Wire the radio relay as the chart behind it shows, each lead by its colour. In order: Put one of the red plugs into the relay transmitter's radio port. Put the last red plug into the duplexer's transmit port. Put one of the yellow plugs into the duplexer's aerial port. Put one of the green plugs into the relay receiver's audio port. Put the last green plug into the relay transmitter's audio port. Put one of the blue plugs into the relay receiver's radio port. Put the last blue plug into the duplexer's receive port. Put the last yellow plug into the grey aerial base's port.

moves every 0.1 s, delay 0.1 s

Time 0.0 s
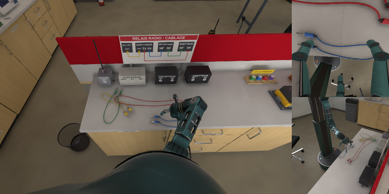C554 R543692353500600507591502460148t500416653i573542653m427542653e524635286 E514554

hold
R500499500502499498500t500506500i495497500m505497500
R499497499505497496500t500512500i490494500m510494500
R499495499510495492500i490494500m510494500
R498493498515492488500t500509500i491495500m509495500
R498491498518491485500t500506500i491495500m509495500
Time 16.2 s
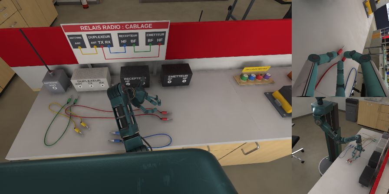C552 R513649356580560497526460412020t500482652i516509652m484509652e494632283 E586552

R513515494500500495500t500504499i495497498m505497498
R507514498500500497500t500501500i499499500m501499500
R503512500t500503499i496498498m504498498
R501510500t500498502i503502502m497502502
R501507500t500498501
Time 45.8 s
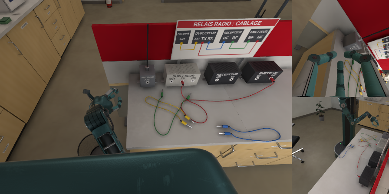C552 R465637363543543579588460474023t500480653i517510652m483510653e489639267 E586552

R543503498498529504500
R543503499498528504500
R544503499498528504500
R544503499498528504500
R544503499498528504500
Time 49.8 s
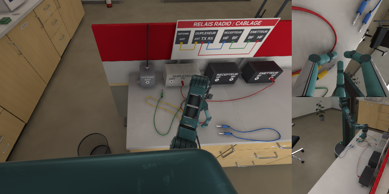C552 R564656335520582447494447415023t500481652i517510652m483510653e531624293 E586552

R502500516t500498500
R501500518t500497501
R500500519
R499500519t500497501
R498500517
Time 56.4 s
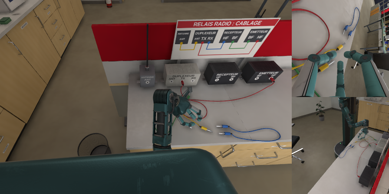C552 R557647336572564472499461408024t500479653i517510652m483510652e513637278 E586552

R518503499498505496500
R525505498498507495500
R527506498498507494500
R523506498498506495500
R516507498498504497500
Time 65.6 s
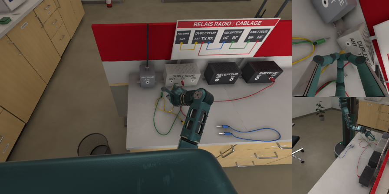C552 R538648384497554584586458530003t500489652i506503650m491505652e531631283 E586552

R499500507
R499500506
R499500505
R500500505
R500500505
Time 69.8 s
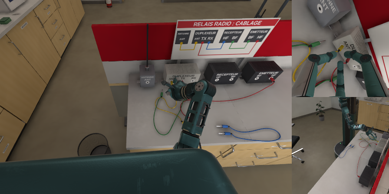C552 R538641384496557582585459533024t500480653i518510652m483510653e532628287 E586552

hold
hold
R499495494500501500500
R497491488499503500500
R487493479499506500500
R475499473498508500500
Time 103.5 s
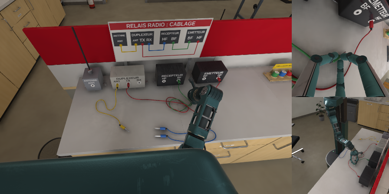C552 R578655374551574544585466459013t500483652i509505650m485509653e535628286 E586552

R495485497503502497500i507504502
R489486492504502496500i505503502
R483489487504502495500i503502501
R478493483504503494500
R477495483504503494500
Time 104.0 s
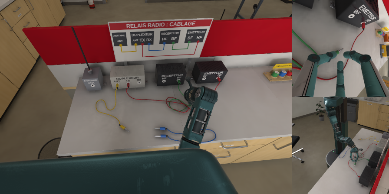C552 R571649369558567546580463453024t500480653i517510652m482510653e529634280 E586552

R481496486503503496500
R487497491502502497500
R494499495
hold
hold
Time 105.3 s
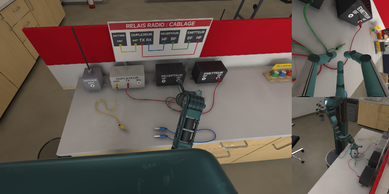C552 R564647365563563547577460450024t500480653i517510652m482510653e524638275 E586552

R494500499 B506500500
R493500499 B507500500
R492500500 B508500500
R491500500 B509500500
R490500499 B510500500
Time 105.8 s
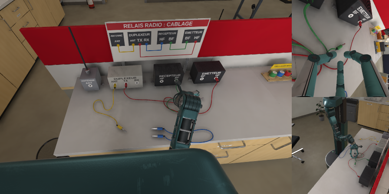C552 R561647365563563547577460450024t500480653i517510652m482510653e522638274 E586552

R490500499 B511500500
R489500499 B512500500
R488500499 B512500500
R487500499 B513500500
R486500499 B514500500
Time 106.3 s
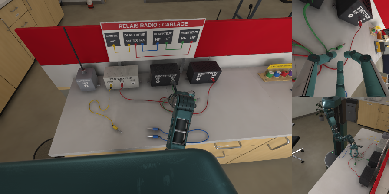C552 R554647364562563547577460450024t500480653i517510652m482510653e520639273 E586552

R486500499 B514500500
R486500499 B515500500
R485500498 B515500500
R484500498 B516500500
R484500499 B516500499
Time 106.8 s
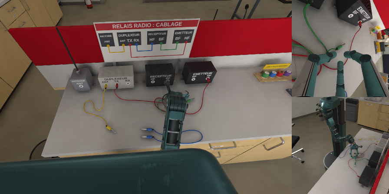C552 R547647363563563547577460450024t500480653i517510652m482510653e516640272 E586552

R484500499 B517500499
R483500499 B517500500
R483500499 B517500500
R483500499 B518500500
R483500499 B518500500
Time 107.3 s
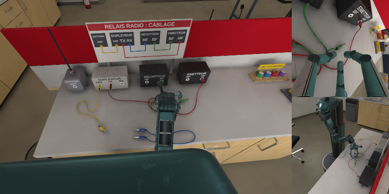C552 R538647363563563547577460450024t500480653i517510652m482510653e513640272 E586552

R483500499 B517500500
R482500498 B517500500
R482500498 B518500500
R483500499 B518500500
R484500499 B517500500
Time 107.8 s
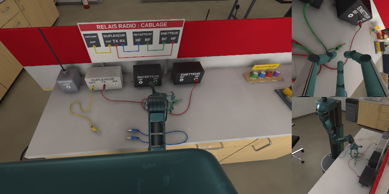C552 R528647362563563547577460450024t500480653i517510652m482510653e510640271 E586552

R484500499 B516500500
R483500499 B516500500
R483500499 B517500500
R485499499 B516500500
R486499499 B515500500
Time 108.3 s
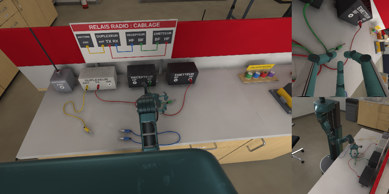C552 R520647362563562547577460450024t500480653i517510652m482510653e506640271 E586552

R486500499 B515500500
R486500499 B514500500
R486500499501500500500 B513500500
R487500499 B513500500
R488500498 B512500500
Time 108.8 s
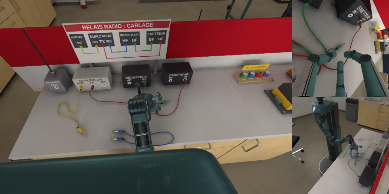C552 R512647361563562547577461450024t500480653i517510652m482510653e503640271 E586552

R490500499 B511500500
R490500499 B510500500
R490499499 B510500500
R492500499 B509500500
R493500500 B508500500
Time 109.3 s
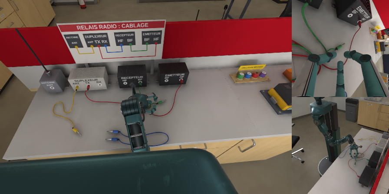C552 R507647361563562547577461449024t500480653i517510652m482510653e501640271 E586552

R494500500 B506500500
R494500500 B505500500
R494500499 B505500500
R496500499 B504500500
R498500500 B503500500
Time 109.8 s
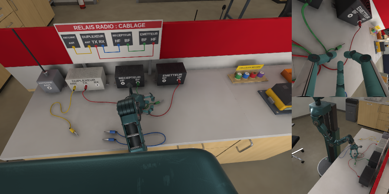C552 R504647360563562547577461450024t500480653i517510652m482510653e499640271 E586552

R499500500
hold
hold
R498496501500503500500
R495493502500507500500
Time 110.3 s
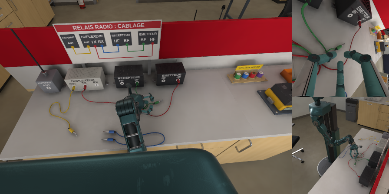C552 R503647360563562547577461449024t500480653i517510652m482510653e498639272 E586552

R489496505500511500500
R486501508500512500500
R491503507500510500500
R499504504500507500500
hold
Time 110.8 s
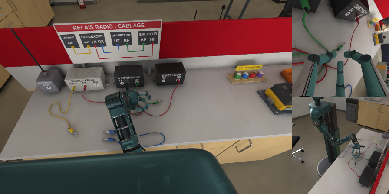C552 R499647363570562534566460436024t500480653i517510652m482510653e493635278 E586552

hold
hold
R500500500
hold
hold
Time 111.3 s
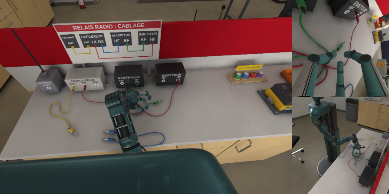C552 R499647363571562533565461435024t500480653i517510652m482510653e493635278 E586552

R508503504501500498500t500502499i498499499m503498498
R515507508502501496500t500505498i494496497m507496497
R520511510503501494500t500501499i499499499m502499499
R520513510504501494500t500503499i496498498m504498498
R515514507503501495500t500502499i497498499m503498499
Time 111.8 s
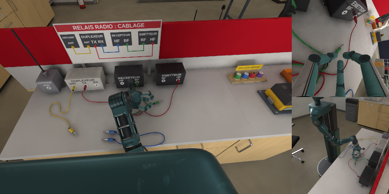C552 R506650366575556534562459433016t500482651i514508651m486508651e495636277 E586552

R509514504
R503512502501500498500
R501510501t500498502i504502502m496502502
R500507500t500498501i501501501m499501501
R500504500t500498502i503502503m498501503
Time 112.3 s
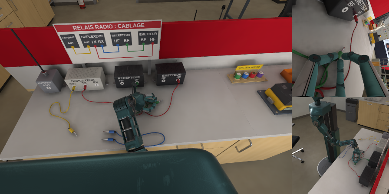C552 R509657368578552535559458432013t500483651i512507650m488507651e496637276 E586552

R500503499t500503501i499499502m502499502
R500502499i498499501m502499501
Rt500504501i496498500m504498500
R500502500t500504500i496498500
Rt500503499i496497498m505497498
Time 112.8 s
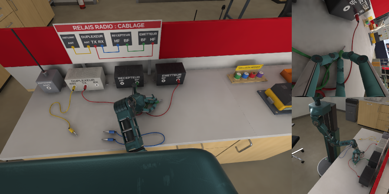C552 R509658368578552535559458432010t500487653i511506652m489506653e497637276 E586552

Rt500505498i493496497m508495496
hold
Rt500505498
R501497500
R501491500
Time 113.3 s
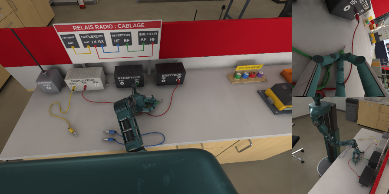C552 R509658368578552535559458432003t500488652i506503651m490506653e497637276 E586552

R501482501t500504498
R500476502t500503499i500500499m506497498
R502477505
R504482509m506497497
R504490507
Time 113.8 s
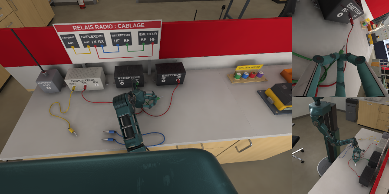C552 R510648370578552535560458432003t500488653i506503650m490506653e496634280 E586552

hold
hold
hold
R501497500500495500500
R504495500500489500500
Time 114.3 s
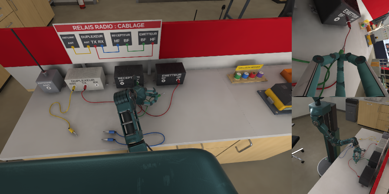C552 R511646371577552536560458432003t500488653i506503650m490506653e496634280 E586552

R511497501500482500500
R517499502500476500500
R521500503501473500500
R522501504501472499500
R521502505501472499500
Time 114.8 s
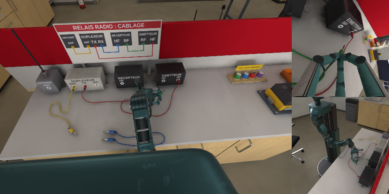C552 R518645373558552563581458460003t500488653i506503650m490506653e507640271 E586552

R520503506501472499500
R519503508501471500500
R517503510501472500500
R512502512501474500500
R506503512500478499500
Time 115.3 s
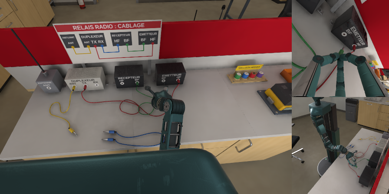C552 R527647377520550584590457504003t500488653i506503650m490506653e519639273 E586552

R502502510500484499500
R500501507500490500500
hold
R500500501500499500500
hold
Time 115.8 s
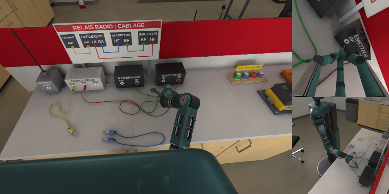C552 R527648381502550587587457523003t500488653i506503650m490506653e523636277 E586552

R500500500
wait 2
R500500503
R499501507500501500500
R499500510
R499500511500501500500
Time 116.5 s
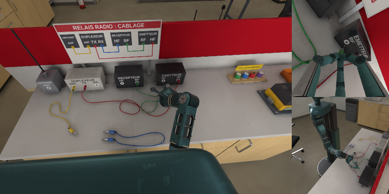C552 R527648384502550587587457522003t500488653i506503650m490506653e523635279 E586552

R499500509
R499500507500501500500
R499499506
R499500505
R500500505
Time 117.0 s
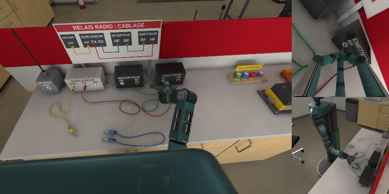C552 R526648388503550587588457521003t500488653i506503650m490506653e523634282 E586552

R500500505
R500500505
R500499504
hold
hold
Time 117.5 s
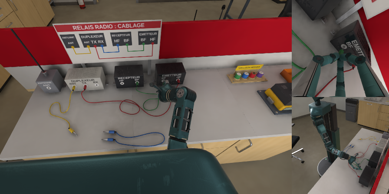C552 R526648390503550587588457521003t500488653i506503650m490506653e523633284 E586552

hold
R499500503
R499500506
R499500508
R500499510
R499499512
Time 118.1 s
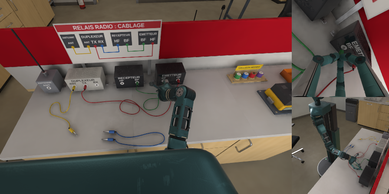C552 R526648392503550586588457522003t500488652i506503650m490506653e524631286 E586552

R499500512
R499499512t500504498i498499500m507496497
R499499514m508496496
R499499515t500505498
R499500513i498499499
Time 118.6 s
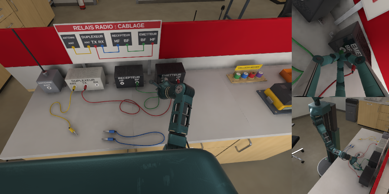C552 R526648396503551586588457522002t500489652i505503650m490506653e524629290 E586552

hold
R500499507
hold
hold
R500500502
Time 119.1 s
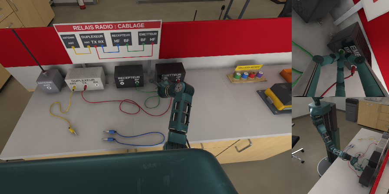C552 R526648397503551586588457522002t500489652i505503650m490506653e524629290 E586552

R500499498t500504498
R500499498t500501499i502501500m504498497
R500498498t500496500i508504502m497501499
R500496498t500492501i511507503m493504500
R499495498t500497500i506504502m496502500
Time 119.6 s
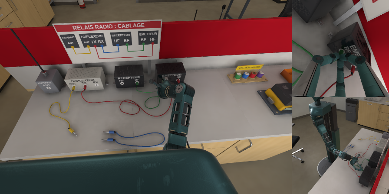C552 R526648395503550587588457521007t500486652i509505651m490506652e524629288 E586552

R500494497t500494500i507504501m493504501
R500493495499499500500t500497500m496502500
R502491491498496500500
R502490487496494499500
R502491484495494499500
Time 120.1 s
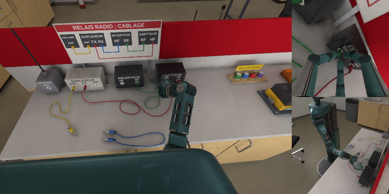C552 R526644392500552586587457526023t500480652i517510652m483510652e525629288 E586552

R502493484495494500500
R502495488496495500500
R501497492498496500500
R500499496499498500500
R500500499
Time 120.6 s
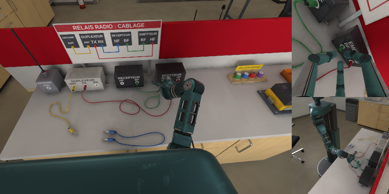C552 R526641386493557582584459536024t500480653i517510652m482510652e527629288 E586552

hold
hold
hold
R500494493501502503500
R497489484502505507500
R487490471501506513500
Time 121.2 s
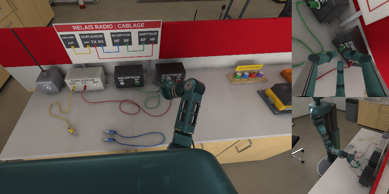C552 R526639384493556582586461534024t500480653i517510652m482510652e527631285 E586552

R475494461498506518500
R468499457494505521500
R465502457491503522500
R463504458488502523500
R463505459485500523500
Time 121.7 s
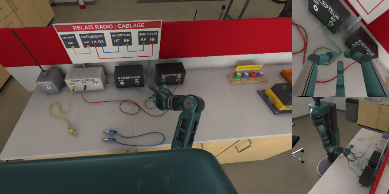C552 R511638363481560578596495527024t500480653i517510652m482510652e522640270 E586552

R464505460483498522500
R465505461481497521500
R466505463480496520500
R467506466479495519500
R469506469478494518500
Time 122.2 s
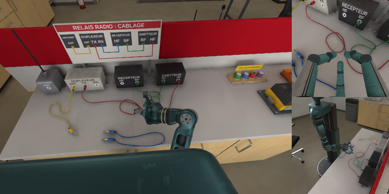C552 R492641342453569555588541524024t500480653i517510652m482510652e518644261 E586552

R471506471477493517500
R474507474476492515500
R476508479476492513500
R480508487478493511500
R484508493481494509500
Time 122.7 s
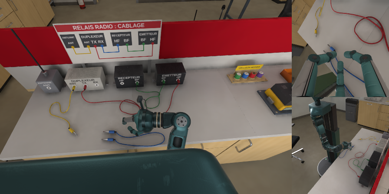C552 R476645327429568516570571509024t500480653i517510652m482510652e516644261 E586552

R490507498487496506500
R494505500492497503500
hold
hold
hold
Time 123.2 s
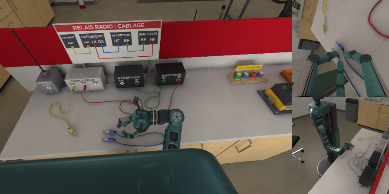C552 R472647325423564500564577500024t500480653i517510652m482510652e516643263 E586552

hold
hold
R490503500
R480506501500501501500
R473510501
R472512501500501501500
